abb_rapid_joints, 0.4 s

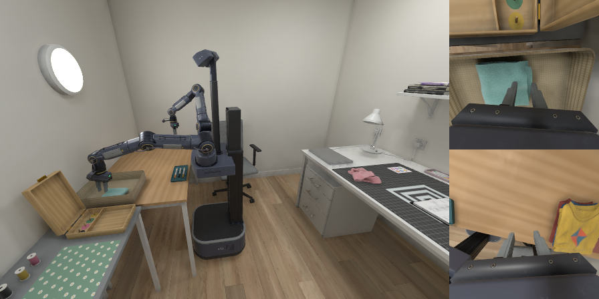R joints 70 13 47 111 -34 55 -26, 345 -411 983, 0 0 -100, 34 -94 0, 40. L joints 10 75 13 31 -34 67 84, 716 268 862, 14 0 -99, 98 -14 14, 28. Torso joints 549. Base. Camera 61 1265 1490, -11 -92 -39, -99 13 -3
T_ROB_R: MoveAbsJ [70.1,13.4,46.6,111.2,-34.2,55.4,-26.2], vmax, fine, tool0;
T_ROB_R: g_MoveTo 39.6;
T_ROB_L: MoveAbsJ [9.5,74.7,13.0,30.9,-34.0,67.2,84.5], vmax, fine, tool0;
T_ROB_L: g_MoveTo 28.3;
Set_torso [549.0];
Set_base [0.0,0.0,0.0];

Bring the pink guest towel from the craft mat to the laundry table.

T_ROB_L: MoveAbsJ [9.0,60.0,15.0,50.7,-35.6,66.4,84.8], vmax, fine, tool0;
T_ROB_L: g_MoveTo 32.3;
